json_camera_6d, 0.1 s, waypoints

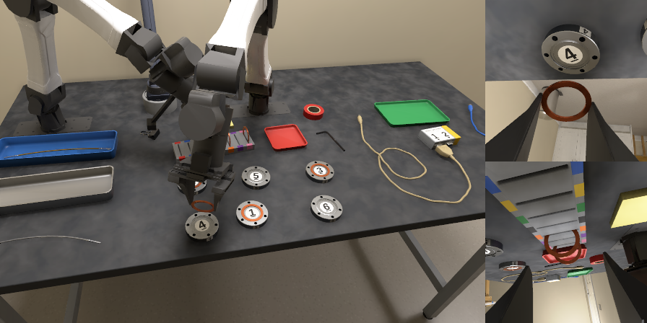R -84 -92 837, 65 38 66, -32 -65 69, 72. L -75 80 639, -20 95 22, 97 23 -11, 47. Camera 1393, 4 -74 -67
{"right": {"position": [-0.084, -0.092, 0.837], "rotation": [-0.688, 0.659, 0.304, -0.317, -0.649, 0.691], "gripper": 0.072}, "left": {"position": [-0.075, 0.080, 0.639], "rotation": [0.155, -0.187, 0.970, 0.967, 0.231, -0.110], "gripper": 0.047}}

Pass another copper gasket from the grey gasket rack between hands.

{"right": {"position": [-0.079, -0.087, 0.843], "rotation": [-0.693, 0.657, 0.298, -0.322, -0.652, 0.687], "gripper": 0.072}, "left": {"position": [-0.084, 0.100, 0.645], "rotation": [0.185, -0.177, 0.967, 0.966, 0.213, -0.146], "gripper": 0.046}}
